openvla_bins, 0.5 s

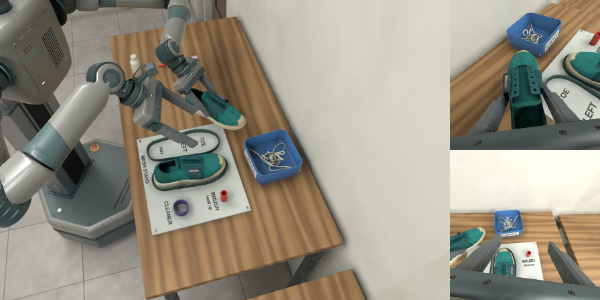R -90 -65 953, 70 38 61, 5 82 -57, 104. L -48 -167 1346, 58 68 44, -47 73 -50, 75. Base. Camera 1114, 1 -56 -83

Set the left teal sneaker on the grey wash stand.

128 129 128 128 128 128 206 84 164 96 128 88 69 140 128 128 128
